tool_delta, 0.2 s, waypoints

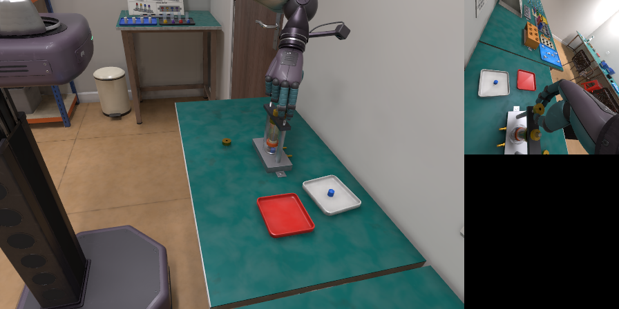R 143 314 611, 0 100 0, -28 0 -96, 20, tips 15 29 124, 24 63 125, 7 64 125, -10 43 56, -22 41 51. Base. Camera 485, 3 59 81, 100 -5 0

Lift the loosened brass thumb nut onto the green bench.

R484505494500500543485t501512497i498494499m500495498r500500500l501499501 B500500500
